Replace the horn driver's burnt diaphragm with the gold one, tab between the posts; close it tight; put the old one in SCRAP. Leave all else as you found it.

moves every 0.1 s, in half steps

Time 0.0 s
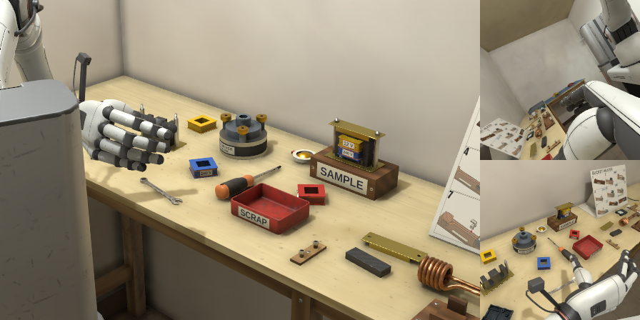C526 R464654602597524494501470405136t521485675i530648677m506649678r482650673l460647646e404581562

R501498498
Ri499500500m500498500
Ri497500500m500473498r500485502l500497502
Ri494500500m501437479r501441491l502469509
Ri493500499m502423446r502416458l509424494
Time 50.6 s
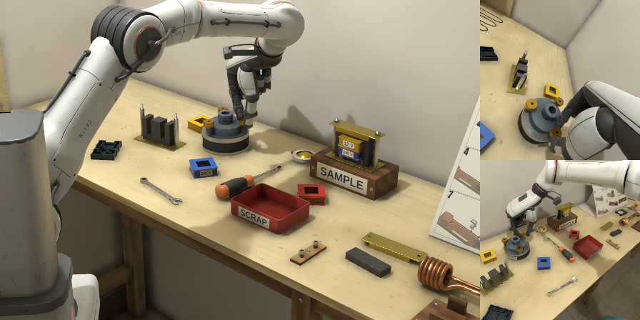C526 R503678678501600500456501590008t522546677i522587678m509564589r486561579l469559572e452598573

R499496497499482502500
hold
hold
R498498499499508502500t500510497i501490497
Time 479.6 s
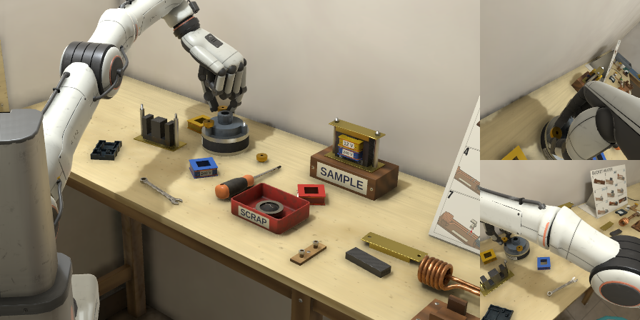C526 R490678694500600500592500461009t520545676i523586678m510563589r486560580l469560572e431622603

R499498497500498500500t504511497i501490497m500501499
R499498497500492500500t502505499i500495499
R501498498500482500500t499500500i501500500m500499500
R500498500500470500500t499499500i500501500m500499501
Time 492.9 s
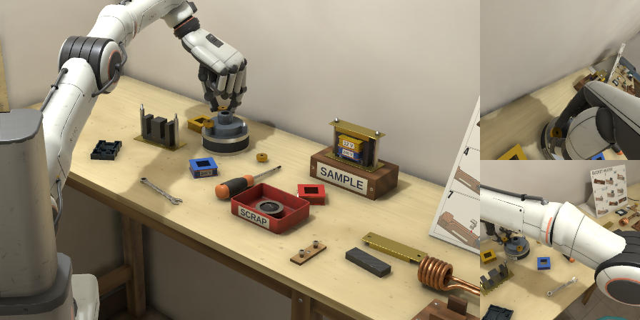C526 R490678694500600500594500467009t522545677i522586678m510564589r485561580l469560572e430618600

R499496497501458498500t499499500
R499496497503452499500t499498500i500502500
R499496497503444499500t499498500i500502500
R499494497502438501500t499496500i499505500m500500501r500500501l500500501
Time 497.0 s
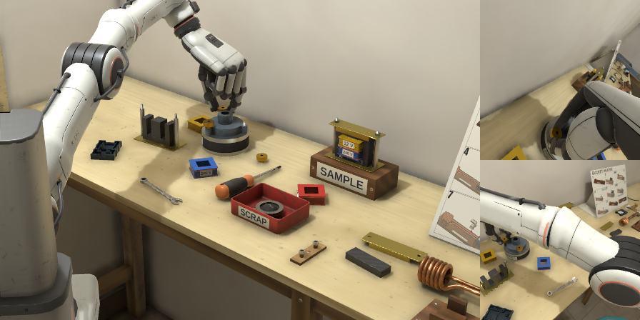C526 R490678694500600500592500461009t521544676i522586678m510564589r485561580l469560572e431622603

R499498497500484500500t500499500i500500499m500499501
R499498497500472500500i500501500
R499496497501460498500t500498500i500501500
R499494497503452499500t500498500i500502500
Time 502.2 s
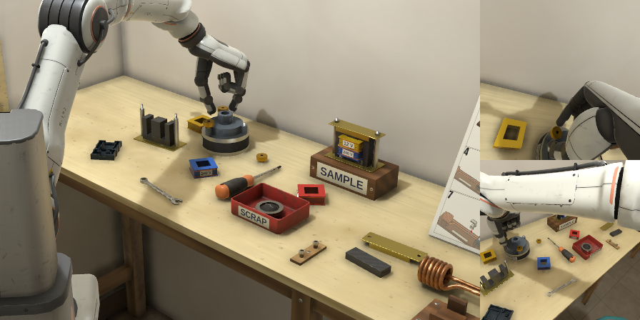C526 R490678694500600499590501543018t521539676i521594677m510562595r486558585l469557576e429593581

R501494496503438499500r500499507l501499505
R501496496502440501500m499501506r500499507l500500504
R501496498504444501500m500500503l501500502
R503496499504452499500i500499500m500500503r500500502l501500502
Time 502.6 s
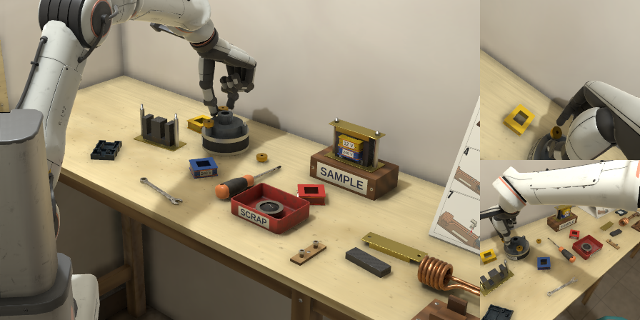C526 R490677694500600499563500578018t521539676i521595678m509561602r486557593l469556582e431588574

R503498499504464501500m500500503r500500501l501500502
R501500498502480501500m500501503l500499502
hold
hold
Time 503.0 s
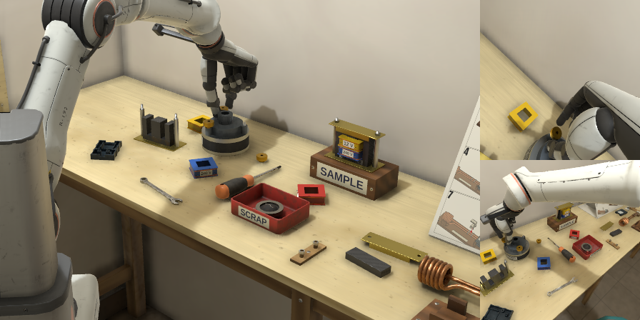C526 R490678694501600500552500585018t521539676i521595678m509562605r486557594l469555584e433588573

Ri500501500l501500501
Rt500504500i500497500
hold
R499498497499502502500
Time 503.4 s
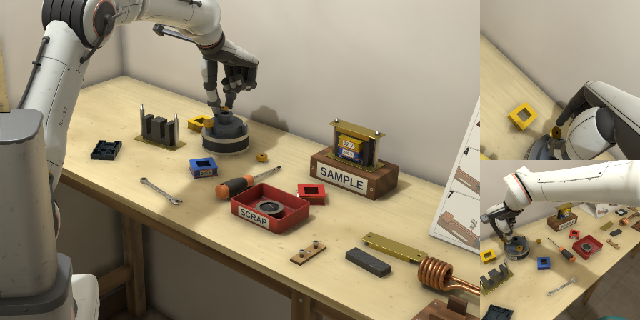C526 R490678694500600500553500585014t521542676i522593678m509562605r486557594l470556585e433588573

Rt500503500i500496500
R499498497500504500500t500503500
R499498497500516500500i500496500
R499498497500532500500t500498500i500496500
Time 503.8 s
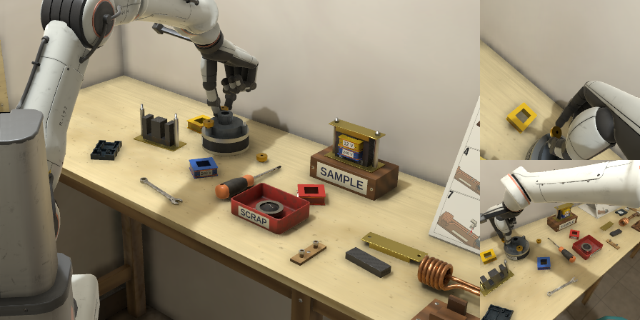C526 R490678694499600500560501580010t521545676i522590678m509562605r486557594l470556585e433588573

R499498497500546500500t500499500i500499500
R498500499500556500500t500504499i500496499m500500499r500500499l500500499
R501500498498562499500t501510498i501491497m500499495r500500496l500500496
R501500498498572499500t501512497i501489496l501500496
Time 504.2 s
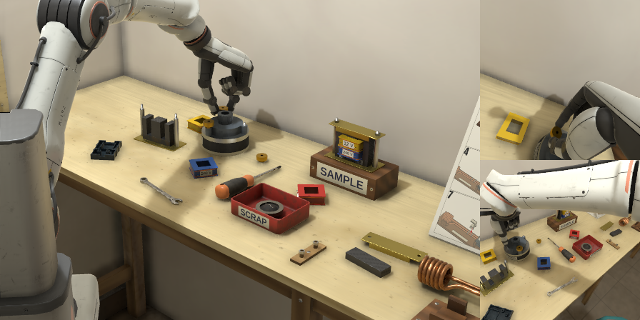C526 R490678694498600501588501547008t521545676i522588678m509562602r486557591l470556582e430590577

R501498498498580499500m500500495r500500496l501501496
R499498497496578499500t501512497i502490497m500500495r500500496l501501496
R501498498496574499500r500500496
R501498498496564499500m500500496r500501496l501501497
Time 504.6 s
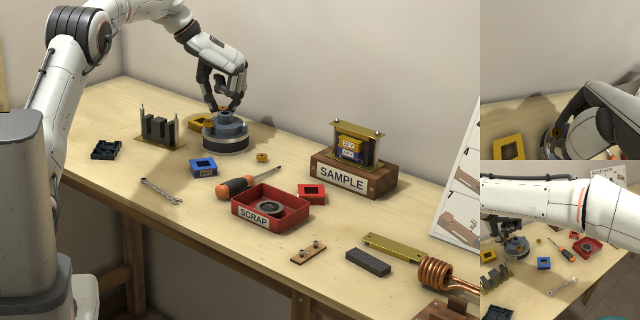C526 R490678694499600501600501491008t521545676i523587677m509562597r486557586l470557578e429602590

R501498498496556499500m500500496r500501496l500501497
R501498498498544499500
R501500498498532499500m500500496r500501496l500501497
R501500496497518501500
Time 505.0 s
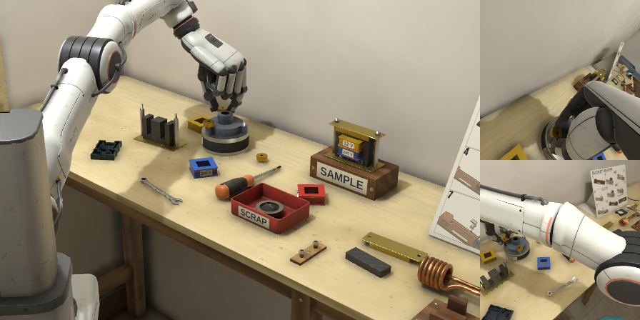C526 R490678695500600501593500462008t520545676i523587677m510562592r486558582l470558574e430619601

Rt503512497i501491498m500501497r499501497l500501498
hold
Rm500502498r499502499l500501499
Rt502510498i501492498
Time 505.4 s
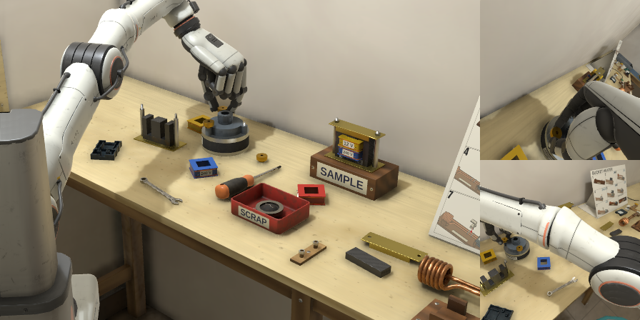C526 R490678694499600500592501461009t521545676i523587678m510564589r485559580l469559573e431623603

R501498498500496500500t500504499i500497499m499500500r500501500
R501498498501486498500t499500500i500501500m500499501r500499500l500499500
R501498496501472498500t500499500
R499496497500460500500t500499500i500502500
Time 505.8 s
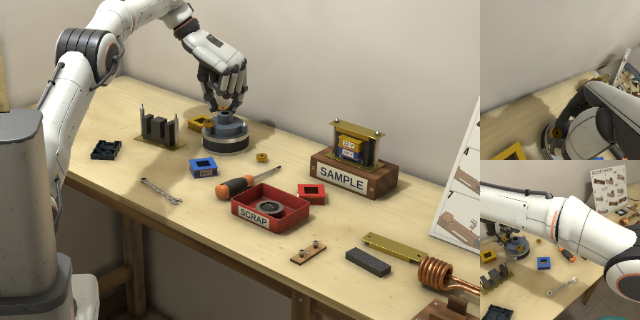C526 R491678694500600499597500476011t521543677i523588678m510563590r486559580l468559573e430615599

R499496497502452501500t500498500i500503500
R499496497503446499500t500497500i500504500
R497494497503440499500t500497499
R497494497503438499500i500501500
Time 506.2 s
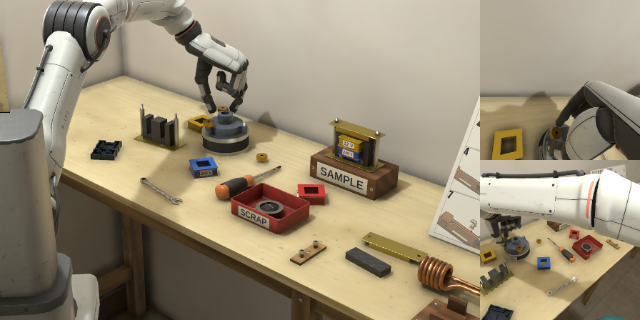C526 R490678694500600499598500518016t521540676i523592678m510563590r486559580l468559573e428599587

R499494497504436499500t500499500i499501500m500499507r500499506l501498505
R499496497504436501500i499501500m499498510r500499505
R499496497502436501500i499502500m499499511r500499510l501498508
R499496497502438501500
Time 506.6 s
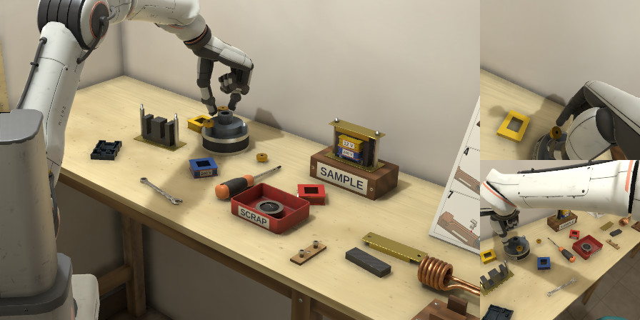C526 R490678694500600498579501562017t521539676i522594678m509561601r486557588l469556580e430590577

R501496498504442501500m500500503r500500506l501499506
R503496499504450499500m500500503r500500503l501500502
R501498498504464499500m500501503r500500502l501500502
R499500497504478501500
